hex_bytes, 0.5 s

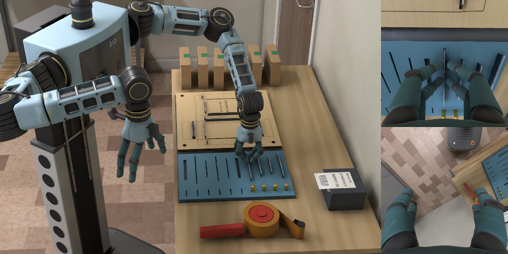R -135 887 1127, 0 100 0, 53 0 85, 112, tips 19 -66 131, 19 66 131, -19 66 131, -19 -66 131. L 178 1220 1562, 0 100 0, 100 0 4, 6, tips 19 12 131, 19 -10 131, -19 -10 132, -19 11 131. Base. Camera 2056, -1 57 82, 100 2 0

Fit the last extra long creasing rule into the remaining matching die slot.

8008008008008008000008008008008008008008008008008008008007FE80382B800800800FF180079F7EA8008857CB8008907CC80076E7D6800800800
